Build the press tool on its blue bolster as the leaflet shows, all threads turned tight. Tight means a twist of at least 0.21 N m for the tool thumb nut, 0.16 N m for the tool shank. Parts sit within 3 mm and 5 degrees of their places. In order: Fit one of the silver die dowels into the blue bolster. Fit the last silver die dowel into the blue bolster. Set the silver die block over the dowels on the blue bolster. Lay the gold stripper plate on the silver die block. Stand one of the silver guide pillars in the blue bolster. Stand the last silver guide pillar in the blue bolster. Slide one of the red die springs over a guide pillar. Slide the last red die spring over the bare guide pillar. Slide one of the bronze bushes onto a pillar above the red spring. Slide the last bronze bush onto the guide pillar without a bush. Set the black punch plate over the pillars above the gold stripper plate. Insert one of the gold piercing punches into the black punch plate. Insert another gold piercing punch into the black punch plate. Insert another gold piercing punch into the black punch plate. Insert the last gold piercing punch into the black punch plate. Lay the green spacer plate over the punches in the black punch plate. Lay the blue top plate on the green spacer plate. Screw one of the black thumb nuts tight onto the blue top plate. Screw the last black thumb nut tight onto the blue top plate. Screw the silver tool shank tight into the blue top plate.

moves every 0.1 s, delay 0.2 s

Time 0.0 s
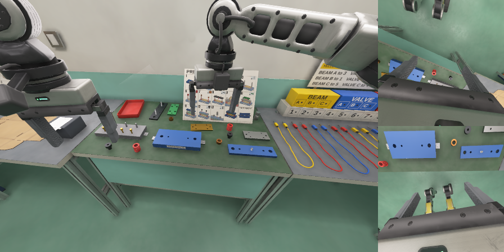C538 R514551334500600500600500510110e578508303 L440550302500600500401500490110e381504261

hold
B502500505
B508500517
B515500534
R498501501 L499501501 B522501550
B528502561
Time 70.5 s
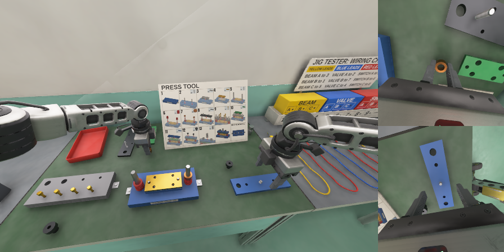C538 R562602311500600500513500401074e619530269 L450610348500600500488500599027e407531292

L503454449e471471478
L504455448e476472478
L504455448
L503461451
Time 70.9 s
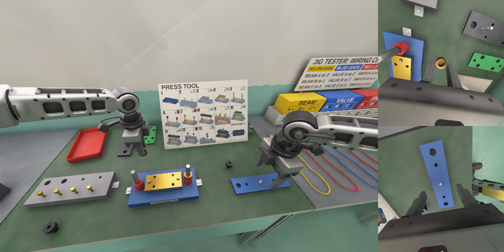C538 R562601311500600500513500401074e619530269 L451591329500600501488499599020e395518283

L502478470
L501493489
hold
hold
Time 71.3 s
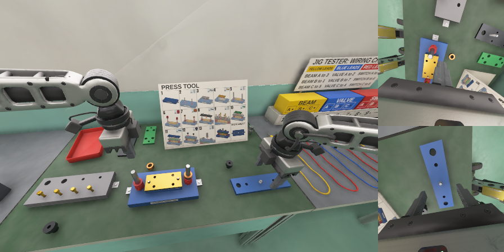C538 R563601312500600500513500401074e619530269 L453578313500600501488499599000e390513278

L501497501500504500540
L501497504500510500540
L502504508500519500528
L503514511500527500500
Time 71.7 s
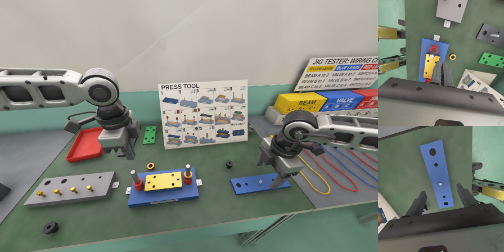C538 R563601311500600500513500401074e619530269 L453577313500600501492499600034e391513278

L503523514500532500500
L503528515500535500500e509514511
L504530515500536500500e510513511
L504530515500537500500
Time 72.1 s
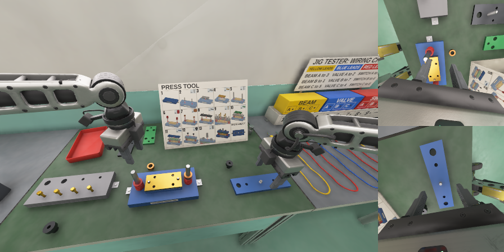C538 R563601311500600500513500401074e619530269 L454585319500600500539500592047e393518282

L504530515500537500500
L504531515501536500500
L503531513501531500500
L502530510501525500500
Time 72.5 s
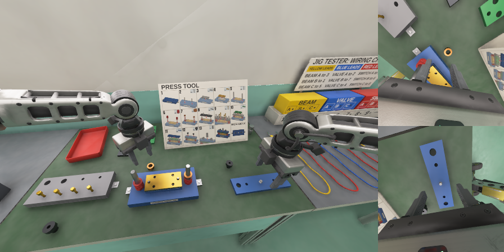C538 R562601311500600500513500401074e619530269 L456597325500600499577500564047e398525287

L502523506500516500500e507510505
L501515503500507500500e504504503
hold
L500502500
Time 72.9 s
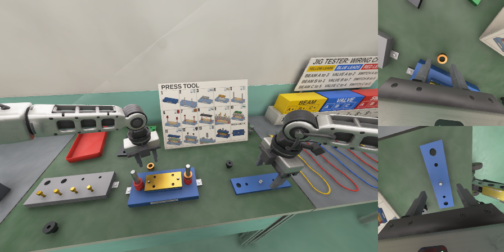C538 R563601311500600500513500401074e619530269 L457608328500600499593500537047e401531289

hold
hold
hold
L500509501
L500518502
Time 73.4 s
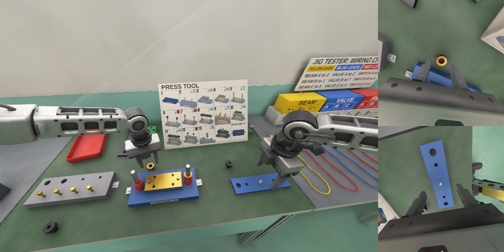C538 R562601311500600500513500401074e619530269 L457609328500600500593500537047e401531289

L500518502
L500511501
L500505500
hold
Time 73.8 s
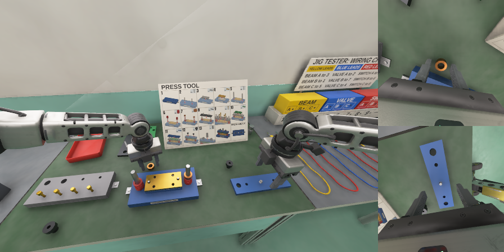C538 R562601311500600500513500401074e619530269 L457615329500600500593500537047e402534290

hold
hold
L500500500500500500460
L500500500500500500460
L500500500500500500465
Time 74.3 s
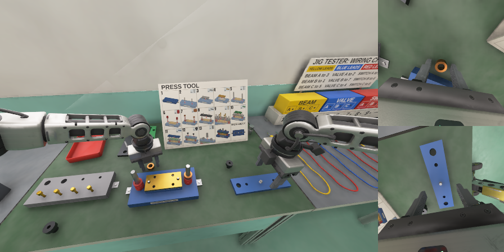C538 R562601311500600500513500401074e619530269 L457616329500600500593500537035e403534290

hold
L500493500
L500481499
L499467495500497500500
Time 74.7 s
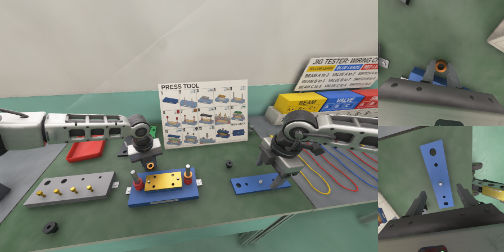C538 R563601311500600500513500401074e619530269 L457614329500600500593500537027e402534289

L498455489500492500500e487474491
L497448482500488500500e485469488
L497448474499484500500
L496452469499480500500
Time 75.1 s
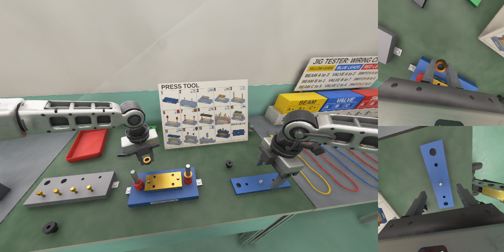C538 R562601311500600500513500401074e619530269 L456597325500600501589500546027e397524286

L495456467499478500500
L495463468499480500500
L496473473499483500500
L497486481499487500500
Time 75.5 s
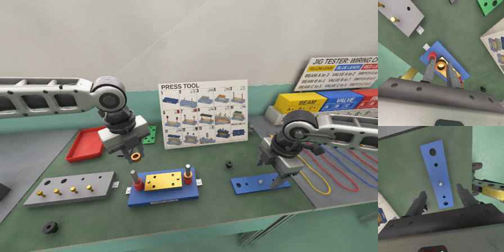C538 R563601311500600500513500401074e619530269 L454578312500600501572499570027e390515278

L499498489499493500500
L500503496500497500500
hold
hold
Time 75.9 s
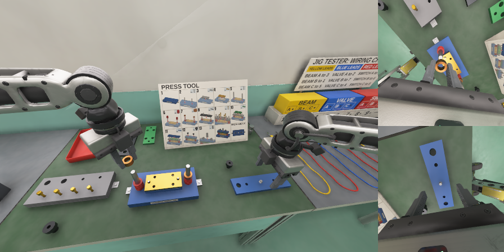C538 R562601311500600500513500401074e619530269 L453576306500600500562500578027e388514276

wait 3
L500511499e500502501
L500521499e502504503
L500524500e500509503
L500520500e501508503
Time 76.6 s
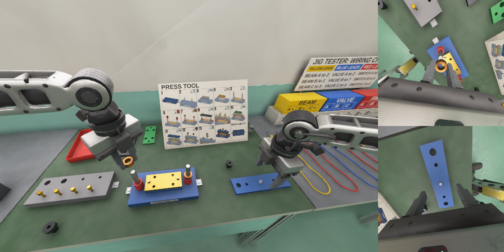C538 R562601311500600500513500401074e619530269 L453579306500600500562500578027e388515276

L500515500e500507502
L500512500
L500517499
L500524500
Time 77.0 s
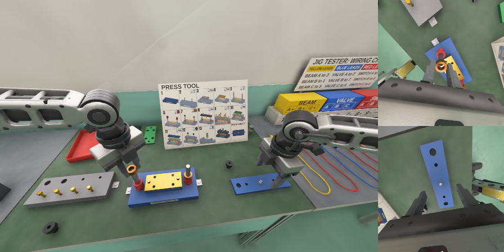C538 R562601311500600500513500401074e619530269 L453587306500600500562500578027e388518278

L500528500
L500528500
L500521500
L500512500
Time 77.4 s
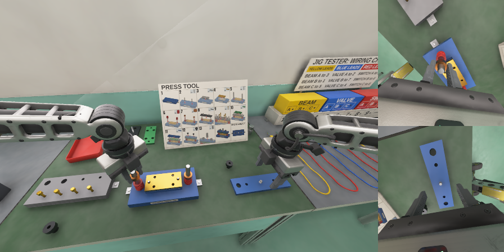C538 R562601311500600500513500401074e619530269 L453599306500600500562500578027e389524279

L500505500
hold
hold
L500501500500500500540
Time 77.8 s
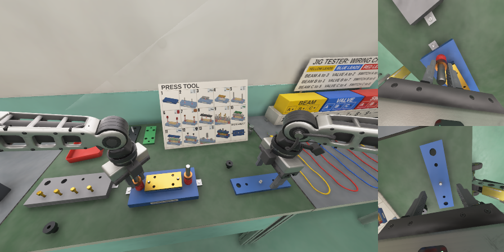C538 R562601311500600500513500401074e619530269 L453602306500600500562500578027e389526280

L500501500500500500540
L500501500500500500540
L500500500500500500518
hold
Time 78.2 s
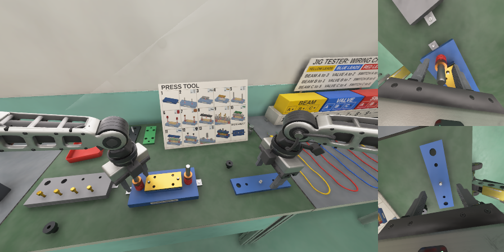C538 R562601311500600500513500401074e619530269 L453602306500600500562500578067e389526280

hold
L500492500
L500479500e500487498
L500467500
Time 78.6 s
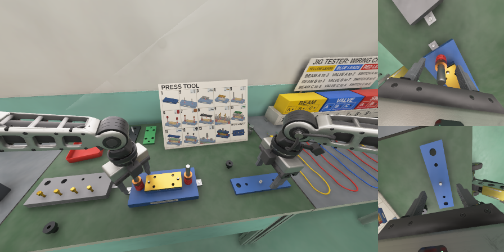C538 R562601311500600500513500401074e619530269 L453600306500600500562500578075e389525279

L500462500
L497467505500502501500
L491479516502506503500
L483494531504512504500
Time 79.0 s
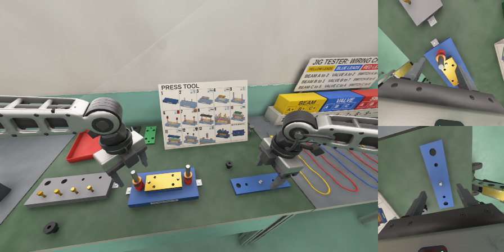C538 R562601311500600500513500401074e619530269 L453587307500600501563500578075e388518278

L476506547506518506500e504501504
L471515556508521507500e504504505
L469518559510522507500e505507506
L469519559510522506500
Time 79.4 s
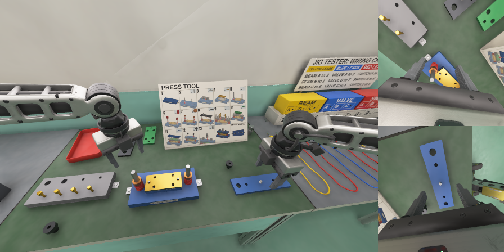C538 R562601311500600500513500401074e619530269 L444587325493599510579500561075e390518279

L470519559511522506500
L471520559512522505500
L472520559512523504500
L474521555511521503500e507516507
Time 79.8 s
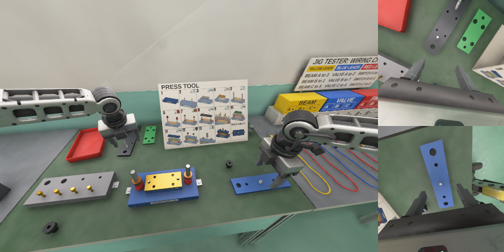C538 R562601311500600500513500401074e619530269 L429596353491595529596500529075e391524281

L479523547510518502500
L486521533508513501500
L492516517
L497510507502502500500
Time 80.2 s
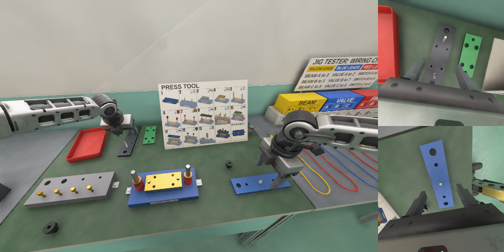C538 R563601311500600500513500401074e619530269 L422604369497591540600500507075e395532284

hold
hold
hold
hold
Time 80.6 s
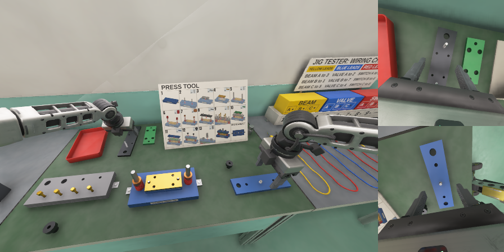C538 R563601311500600500513500401074e619530269 L421607371498591542600500505075e396534285

hold
L501511500
L502522500
L502522500
L501513500
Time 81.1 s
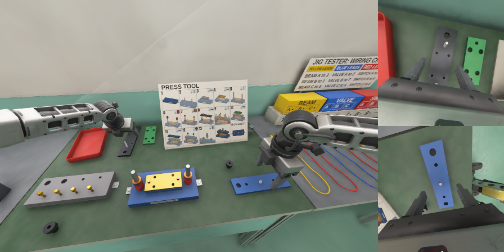C538 R562601311500600500513500401074e619530269 L421612371497591542600500505075e397536286

L500506500
hold
hold
hold
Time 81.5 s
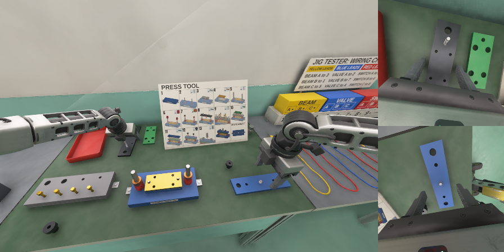C538 R562601311500600500513500401074e619530269 L422615371498591542600500505075e397538286

L500499500500500500460
L500500500500500500460
L500500500500500500460
L501500500500500499490
L502492498500499499490
L504478495500497500490
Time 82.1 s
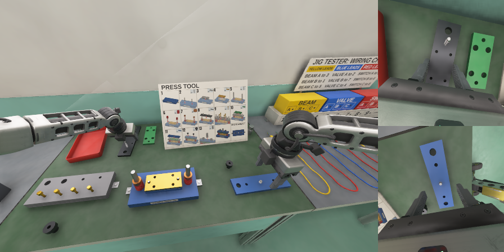C538 R562601311500600500513500401074e619530269 L421615371497591542600500505056e397538286

L512464487501489500500
L525457473501477500500
L536460460501469500500
L540466455501465500500
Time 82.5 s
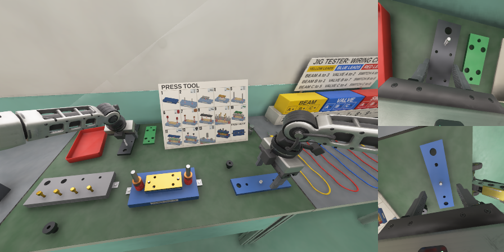C538 R563601311500600500513500401074e619530269 L425607366493591541599500517056e395531284

L541472453501464500500
L541475451500463500500
L542474451501463500500
L543474450501463500500e534489517
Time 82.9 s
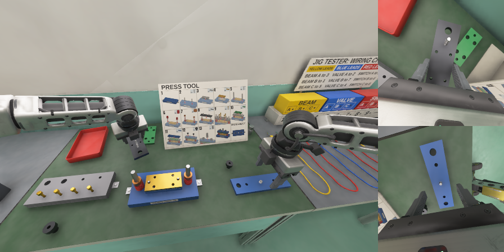C538 R563601311500600500513500401074e619530269 L441595347473591532577500564056e401525289

L543475450500463500500e536490516
L544475450500463500500e539480513
L542479452500465500500e541476510
L538485456500468501500e539475506
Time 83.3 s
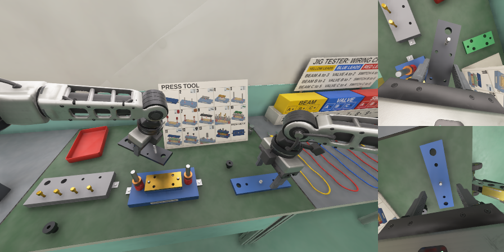C538 R563601311500600500513500401074e619530269 L461584323460591510525500597056e416520295

L528493466500476501500e528484503
L516501481500486501500e516495502
L507503492500494500500e508502502
Le503501501
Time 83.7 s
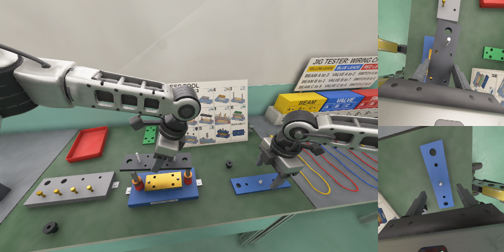C538 R562601311500600500513500401074e619530269 L473582309458591496490500600056e428513297

hold
hold
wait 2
L500503500
L500508500
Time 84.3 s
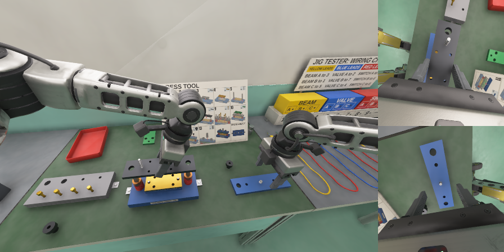C538 R563601311500600500513500401074e619530269 L474583308458591495489500599056e428514297

L500511500500499501500
L500513500
L501519500500500500500
L501524499e503511502
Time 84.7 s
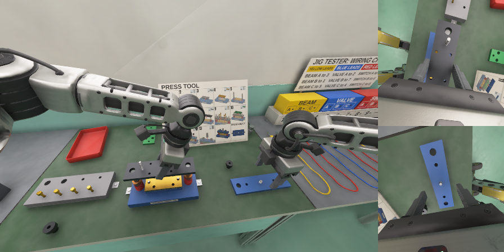C538 R563601311500600500513500401074e619530269 L474587308458591495488500599056e429517298

L500519499e505509502
L501510500e501506501
L501503500e502503501
Le501500500
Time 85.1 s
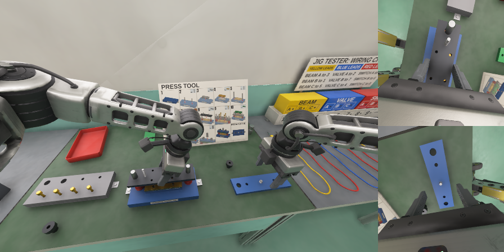C538 R562601311500600500513500401074e619530269 L473596308458591495488500599056e430522299

hold
hold
L500501500500500500512
hold
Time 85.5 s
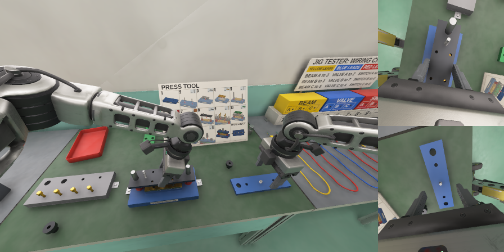C538 R563601311500600500513500401074e619530269 L474597308458591495488500599056e430522299

hold
hold
L500498499
L500486499
L499472500
